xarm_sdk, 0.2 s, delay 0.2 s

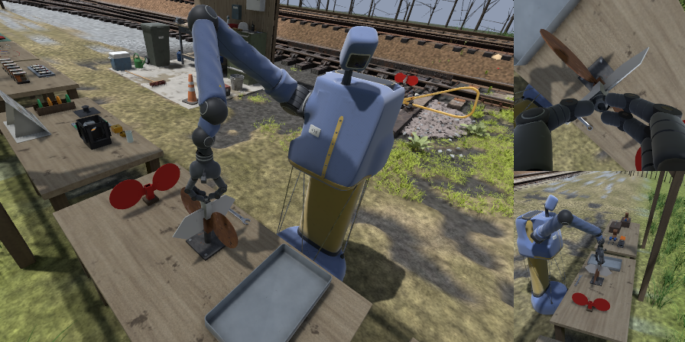R 720 -154 259, 1 0 -100, 70 -71 1, 13, tips 0 -19 158, 15 18 160, -15 14 160. Base. Camera 1203 503 945, -63 -54 -56, -68 73 6
arm.set_servo_cartesian([720.5, -154.3, 259.2, 179.7, -0.1, 44.7])
arm.set_gripper_position(70)
arm.move_thumb(0.0, -19.2, 158.4)
arm.move_index(15.2, 18.1, 160.4)
arm.move_middle(-15.2, 13.5, 160.1)
base.move(0.0, 0.0, 0.0)

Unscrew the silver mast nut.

arm.set_servo_cartesian([723.2, -154.0, 258.7, 180.0, -0.1, 0.7])
arm.set_gripper_position(124)
arm.move_thumb(0.0, -23.2, 158.4)
arm.move_index(15.2, 21.1, 160.4)
arm.move_middle(-15.2, 21.6, 159.9)
base.move(-0.1, 0.0, 0.0)
